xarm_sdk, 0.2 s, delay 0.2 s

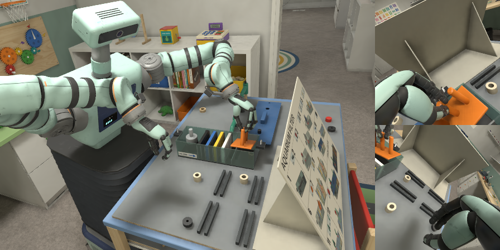R 460 -132 920, 0 0 -100, 100 0 0, 17, tips 12 24 105, 20 54 105, 5 55 106. L 594 130 878, 13 -32 -94, -99 -11 -10, 3, tips 13 -30 104, 20 -44 105, 5 -48 105. Base. Camera 886 -554 1364, -52 68 -52, 83 55 -11
right.set_servo_cartesian([459.9, -132.2, 919.9, 179.8, -0.2, 90.2])
right.set_gripper_position(181)
right.move_thumb(12.4, 24.4, 104.7)
right.move_index(19.6, 53.8, 105.3)
right.move_middle(5.1, 54.5, 105.7)
left.set_servo_cartesian([594.5, 129.7, 878.0, -174.0, -19.1, -85.7])
left.set_gripper_position(28)
left.move_thumb(12.5, -30.4, 103.7)
left.move_index(19.7, -43.6, 105.0)
left.move_middle(4.7, -47.8, 105.0)
base.move(0.0, 0.0, 0.0)

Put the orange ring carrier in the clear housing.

right.set_servo_cartesian([460.0, -132.6, 919.8, 179.8, -0.2, 90.2])
right.set_gripper_position(183)
right.move_thumb(12.5, 25.0, 104.7)
right.move_middle(5.1, 53.8, 105.7)
left.set_servo_cartesian([599.7, 118.3, 869.0, -175.2, -7.8, -85.5])
left.set_gripper_position(0)
left.move_thumb(11.5, -43.5, 98.7)
left.move_index(18.7, -40.7, 103.9)
left.move_middle(4.5, -39.2, 100.6)
base.move(0.2, 0.2, 0.0)
